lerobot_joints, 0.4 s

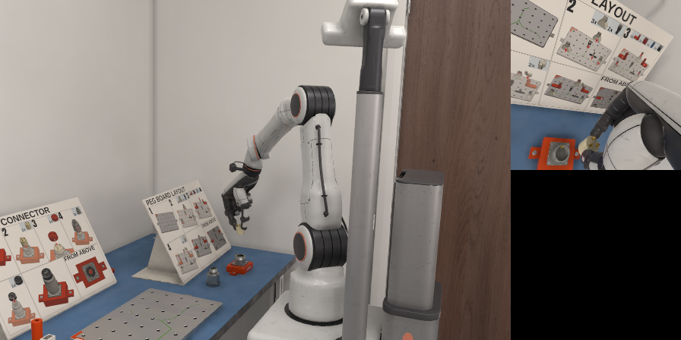R joints 49 7 110 -1 47 -42, 441 -374 156, -21 6 -98, 87 -44 -22, 8, tips 22 47 176, 22 90 178, 10 64 89, -15 61 79, -31 59 72. Torso joints 505. Base. Camera -217 1196 614, 36 -92 -15, -93 -36 3
{"j1.pos": 48.6, "j2.pos": 7.2, "j3.pos": 109.6, "j4.pos": -0.9, "j5.pos": 46.7, "j6.pos": -42.4, "grip.pos": 6, "thumb_x.pos": 21.8, "thumb_y.pos": 47.0, "thumb_z.pos": 175.7, "index_x.pos": 21.6, "index_y.pos": 89.6, "index_z.pos": 177.9, "middle_x.pos": 9.6, "middle_y.pos": 63.7, "middle_z.pos": 88.9, "ring_x.pos": -14.6, "ring_y.pos": 61.0, "ring_z.pos": 79.2, "little_x.pos": -31.1, "little_y.pos": 59.1, "little_z.pos": 72.1, "t1.pos": 505.0, "forward.pos": 0.0, "left.pos": 0.0, "turn_left.pos": 0.0}

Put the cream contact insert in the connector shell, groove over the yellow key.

{"j1.pos": 52.8, "j2.pos": 10.3, "j3.pos": 108.0, "j4.pos": 13.1, "j5.pos": 56.0, "j6.pos": -81.4, "grip.pos": 0, "thumb_x.pos": 23.2, "thumb_y.pos": 68.0, "thumb_z.pos": 168.8, "index_x.pos": 25.6, "index_y.pos": 64.6, "index_z.pos": 168.9, "middle_x.pos": 9.5, "middle_y.pos": 63.0, "middle_z.pos": 89.1, "ring_x.pos": -14.9, "ring_y.pos": 61.4, "ring_z.pos": 78.5, "little_x.pos": -30.3, "little_y.pos": 58.7, "little_z.pos": 72.8, "t1.pos": 505.0, "forward.pos": 0.0, "left.pos": -0.1, "turn_left.pos": 0.0}
